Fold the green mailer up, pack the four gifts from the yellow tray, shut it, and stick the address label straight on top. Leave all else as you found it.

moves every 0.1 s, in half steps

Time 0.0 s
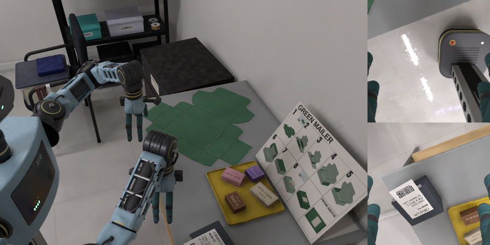C541 R484699389500600500506500600112t519434631i519566631m481566631r481434631e448675329 L456697466500600500493500400112t519566631i519434631m481434631r481566631e408675516

R496498498 L496498498
B501502501
B502508504
R500500500 L500500500 B504516508
B507524511
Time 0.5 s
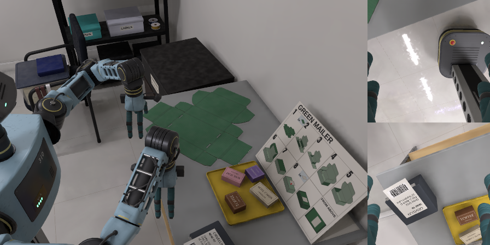C541 R485699393500600500505500600112t519434631i519566631m481566631r481434631e449675333 L456696470500600500495500400112t519566631i519434631m481434631r481566631e408675520

B509532515
B510539518
B511545521
B513551524
R496498500 B514555526
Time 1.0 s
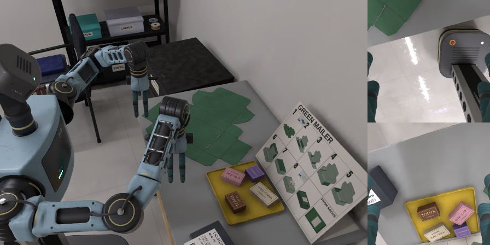C541 R492699428500600500497500600112t519434631i519566631m481566631r481434631e460675362 L457696503500600500503500400112t519566631i519434631m481434631r481566631e405675544

B515559528
B515561529
B516563530
B516563530
B516563529
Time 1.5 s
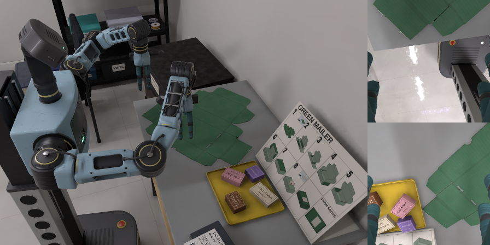C541 R497699476500600500486500599112t519434631i519566631m481566631r481434631e473675405 L454697546500600500514500401112t519566631i519434631m481434631r481566631e398675581

B515561528
B514558527
B513554526
B513550524
B512544521
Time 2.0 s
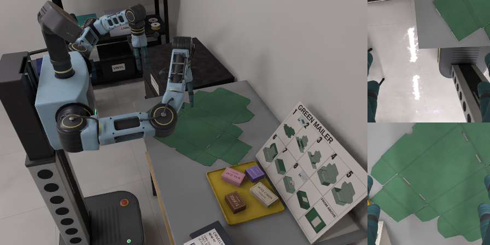C541 R497699515500600500477500597112t519434631i519566631m481566631r481434631e480675446 L448697581500600500523500403112t519566631i519434631m481434631r481566631e388675614

B510537517
B508530514
B506523511
B504515507
B502507503
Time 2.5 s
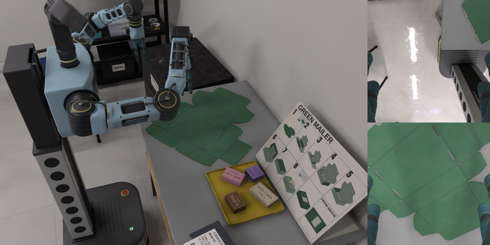C541 R495699537500600500472500596112t519434631i519566631m481566631r481434631e482675467 L443697600500600499528500404112t519566631i519434631m481434631r481566631e382675630

hold
hold
hold
hold
hold
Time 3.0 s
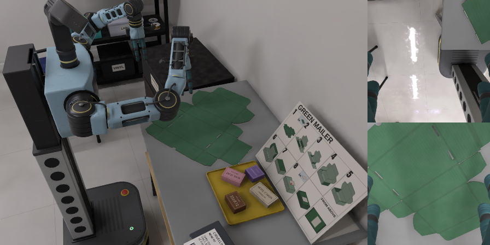C541 R495699536500600500472500596112t519434631i519566631m481566631r481434631e482675468 L443697600500600500528500404112t519566631i519434631m481434631r481566631e381675630

R499508497e500508500 L498508499e503510499
R500522496e500524500 L498522495e503524499
R498538495e500538500 L498538495e500538500
R499548497e499546502 L499546497e500544500
R498544499e499544502 L498542499e500544500
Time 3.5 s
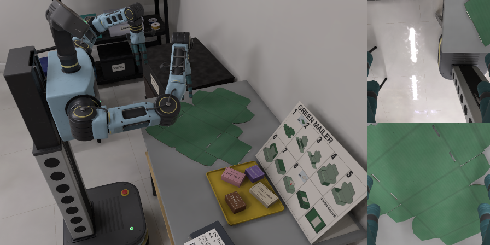C541 R496706536500600500472500596112t519434631i519566631m481566631r481434631e482681467 L443704600500600500528500404112t519566631i519434631m481434631r481566631e381680630

R498530499e499532502 L498528499e506538501
R497512496
hold
hold
hold
R505502496501498498500t500501500i500499500m500499500r500501500 L502504492498504499500
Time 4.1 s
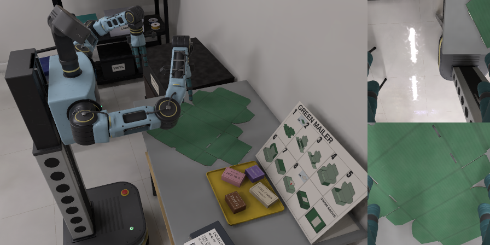C541 R495709536500600500472500596112t519434631i519566631m481566631r481434631e482685467 L443706600500600500528500404112t519566631i519434631m481434631r481566631e382685630

R544514483507492495500t500512500i500488500m500488500r500512500e509486466 L525526466495524493500
R585528469515486490500e515472435 L551552437490544485500
R618538455521482486500t500511500i500489500m500489500r500511500e516478417 L569572417486560481500
R628542449523478483500t500510499i500490499m500490499r500510499e512496424 L574582411486564476500
R627546451519476478500t500511500i500489500m500489500r500510500e506512439 L570588413488564475500e542548489
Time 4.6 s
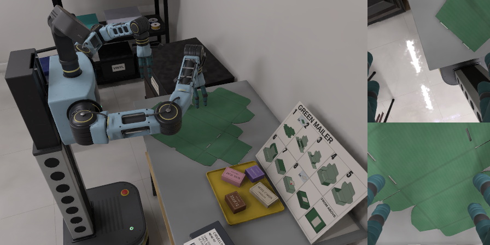C541 R513715531506599510462493592088t519448631i519552631m481552631r481448631e484681456 L454717588508599491496491400112t519566631i519434631m481434631r481566631e389691629

R624550454513476473500t500511500i500489500m500489500r500511500e503528456 L566594418489564474500e526528494
R621556455507476467500t500512500i500489500m500489500r500511500 L561598422491562475500e531550485
R621562455503476465500t500512500i500489500m500489500r500511500 L559604425492560473500
R620564456500476463500t500512500i500489500m500489500r500511500 L558606427494558474500
R619566458496474461500t500505500i500489500m500489500r500511500 L555602432494554474500
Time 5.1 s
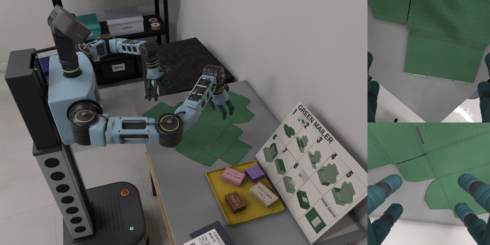C541 R538726522523596518446497584057t519465631i519538631m481538631r481462631e484687448 L467737572517596480454489412112t519566631i519434631m481434631r481566631e397703625

R614570458490474460500t500504500i500495500m500495500r500505500 L536570451497538480500
R612576459484474459500i500495500m500495500r500505500 L516536475
R611576460482474458500t500507498i500492498m500492498r500508498
R604574464481474460500t500501500i500499500m500499500r500501500
R572550473487482470500i500500499m500500499r500501500
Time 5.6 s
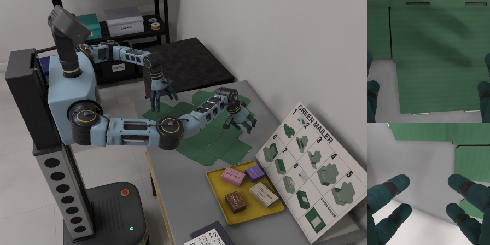C541 R567744513547587516431524569037t519473630i519527631m481527631r481473631e484693452 L473749564522594474436494424112t519566631i519434631m481434631r481566631e400708623

Ri500502501m500502501
R508504493i500501500m500501500r500499500
R500500496499500497500
hold
R498500499
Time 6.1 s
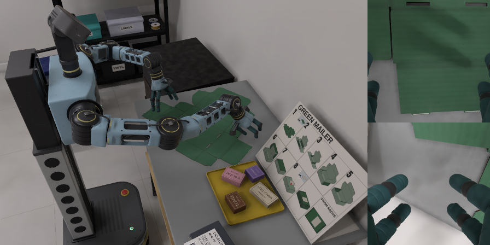C541 R571747511552584515431531565042t519471631i519529631m481529631r481471631e483695454 L473748564522594474436494424112t519566631i519434631m481434631r481566631e400708623

hold
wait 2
R496498498
R495496497 L496496498
hold
hold
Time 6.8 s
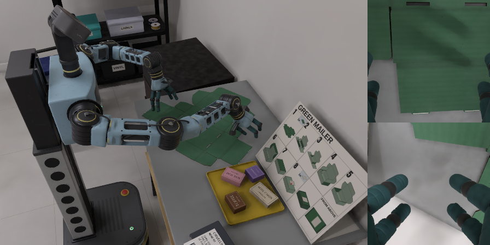C541 R571747511552584515431531565042t519471631i519529631m481529631r481471631e483695453 L473748564522594474436494423112t519566631i519434631m481434631r481566631e399708623

hold
hold
R496526498 L498526499
R496548498 L498548499498500499500
R496556498 L498556499
R498544499 L498544499
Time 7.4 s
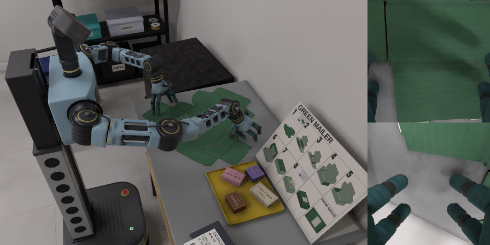C541 R571753511552584515431531565041t519471631i519528631m481529631r481471631e483698455 L473754564522594473436493424112t519566631i519434631m481434631r481566631e398710622

R496528498 L496526498
Ri500504502
Ri500508503 Lm500504502
Ri500510504 L503516504m500505502
Ri500512504 Lm500506502
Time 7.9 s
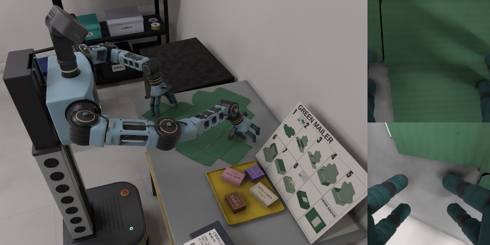C541 R570754512552584516431530565034t519471631i519521628m481529631r481471631e482698456 L473756564525594475435497424112t519566631i519434631m481431630r481567631e398710622

R505518491i500514504 L502514501m500506503
R502512488i500515504 L499508497m500506503
R496506482i500517505 L495502493m500507503
R488502475i500518504 L490496490494500506500m500508503
R480500471497498501500i500518504e502494446 L484492487495502504500m500509504r500499501
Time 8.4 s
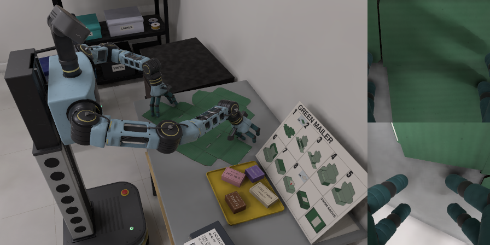C541 R569753510552584516431531565038t519471631i519525631m481529631r481471631e483698452 L472756563523594475435495424112t519566631i519434631m481431630r481566631e398711622

R465502465498498504500i500517503 L478492490495506504500m500510504
R452504458497498505500i500517502 L474494497496512503500m500509504
R443508458496500507500 L472498505497514501500r500500499
R441510458495500509500i500513500 L475500509497516501500r500500499
R441512458497500510500i500511500 L475502509499516502500m500503501
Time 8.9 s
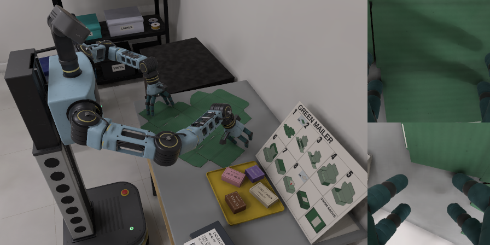C541 R559752502549586515429529565045t519471631i519533633m481529631r481471631e482697437 L467755564520594471428494431112t519566631i519434631m481437633r481565631e394708624

R441512458497500510500i500510500 L476502510499516502500m500502500
R442512459497498510500i500508500 L477502508499516502500
R442512461495498509500i500507500 L479500509499516502500m500502500
R439512462495498509500i500506500 L479500509499516502500m500501500
R439510462495500509500i500505500 L478500506499516502500
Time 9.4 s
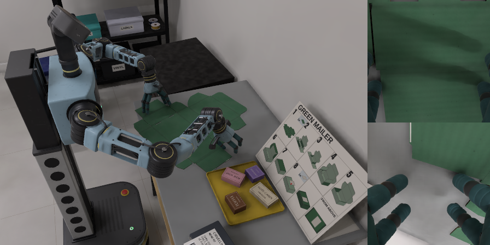C541 R546753494543589514428525564045t519471631i519532632m481529631r481471631e479697425 L462755566516594469420494440112t519566631i519434631m481436632r481566631e390705626

R439510462496500507500 L478500506499516502500
R439510462496500507500i500505500 L478500506499514502500m500501500
R438510464496500507500i500505500 L481500506500514500500m500500499
R437508465495500509500i500505500 L481500506500514500500m500499500
R439508466495498509500i500505501 L482500504500516500500
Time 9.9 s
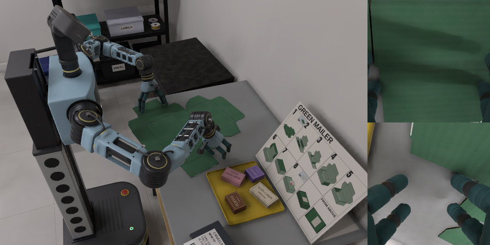C541 R533754487539591512427523564043t519471631i519530631m481529631r481471631e474697415 L458755567513594467414494450112t519566631i519434631m481435631r481566631e387703627

R438508468495498509500i500505501e481490464 L482500504499516502500m500499500
R438508468498500508500 L482500504499516502500
R436506467498500508500 L482500504500514500500
R436506467498500508500 L481500501502514501500
R435506469495500509500 L481500501502514501500
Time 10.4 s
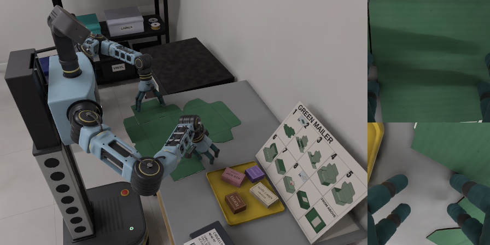C541 R522754481534593511425520564042t519471631i519529631m481529631r481471631e469695406 L454755568509594466409494459112t519566631i519434631m481434631r481566631e384701628

R436506472495500509500i500505502 L484500500500516500500
R436506472496500507500 L484500500500516500500
R438506473498500508500 L484500500500514500500
R439508473498498508500 L484500500500512500500m500501501
R445506476496498507500 L487500499500512500500
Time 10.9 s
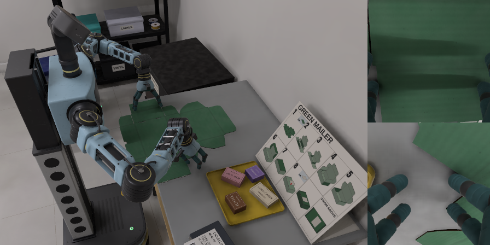C541 R507754475528595509424516563040t519471631i519528631m481529631r481471631e463693400 L450755569505594465405494470112t519566631i519434631m481433631r481566631e383699628

R452504480497500505500i500507501 L488496500500510500500
R467486486498500504500 L497478505499508502500m500502501
R476464494 L506454515
R460446506496492503500i500504500 L510428535495500497500m500501500
R434444525495482504500i500497499 L515418552488496493500m500500499
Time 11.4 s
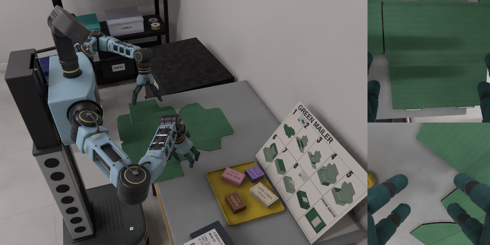C541 R499748473526596508422516561047t519471631i519534632m481529631r481471631e460691396 L451746572504593463404494474112t519566631i519434631m481435632r481566631e382696629

R410464556493466508500e530494528 L543438555466490483500
R403486586490454510500i500496499 L577468551444484474500
R401502605489446512500 L608496548426480464500m500499500
R402508613488442514500i500498500 L624510548420476458500
R399508613488442514500 L627518547417472457500
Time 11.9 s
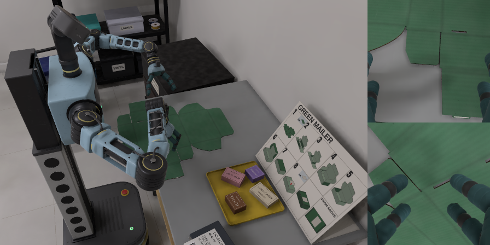C541 R478746493515599508405512528042t519471631i519530631m481529631r481471631e472693410 L471740582527563427407499464112t519566631i519434631m481434631r481566631e379695629

R397508612488442514500 L625520543418472457500
R397508612488442514500 L612520537425474461500e563606459
R400508612489442512500 L596518528437476465500e565600452
R400508612489442512500 L562512516458482477500e544570461
R404508605491446513500
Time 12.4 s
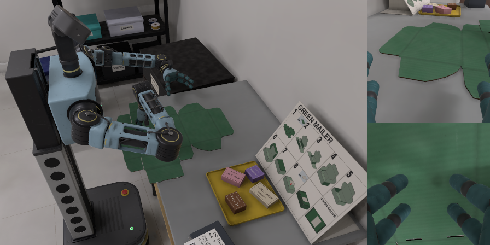C541 R456748519503600501401504484042t519471631i519529631m481529631r481471631e483698443 L492743588549515414413500450112t519566631i519434631m481434631r481566631e392716621

R431504572495462509500
R463502534
L499500497
hold
hold
